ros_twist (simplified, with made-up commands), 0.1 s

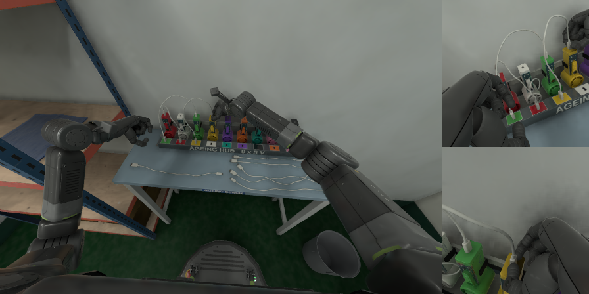R 649 77 147, 6 57 -82, 100 -1 7, 1, tips 19 35 106, 18 57 108, 7 45 62, -10 44 55, -22 42 51. L 464 291 188, 21 -38 -90, -97 3 -24, 13, tips 18 -28 107, 18 -67 108, 6 -44 74, -10 -40 67, -21 -39 60. Base. Camera 91 6 580, 65 4 -76, 5 -100 0

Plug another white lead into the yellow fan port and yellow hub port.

right_twist: {linear: {x: -0.001, y: -0.006, z: 0.003}, angular: {x: 0.00, y: 0.00, z: 0.00}}
right_gripper: {position: 0.001}
right_thumb: {thumb_x: -0.002, thumb_y: -0.032, thumb_z: 0.007}
right_index: {index_x: -0.007, index_y: 0.033, index_z: 0.010}
right_middle: {middle_x: 0.000, middle_y: 0.000, middle_z: 0.000}
right_ring: {ring_x: 0.000, ring_y: 0.000, ring_z: 0.000}
right_little: {little_x: 0.000, little_y: 0.000, little_z: 0.000}
left_twist: {linear: {x: 0.000, y: 0.000, z: 0.000}, angular: {x: 0.00, y: 0.00, z: 0.00}}
left_gripper: {position: 0.012}
left_thumb: {thumb_x: 0.000, thumb_y: 0.000, thumb_z: 0.000}
left_index: {index_x: 0.000, index_y: 0.000, index_z: 0.000}
left_middle: {middle_x: 0.000, middle_y: 0.000, middle_z: 0.000}
left_ring: {ring_x: 0.000, ring_y: 0.000, ring_z: 0.000}
left_little: {little_x: 0.000, little_y: 0.000, little_z: 0.000}
cmd_vel: {linear: {x: 0.000, y: 0.000}, angular: {z: 0.00}}
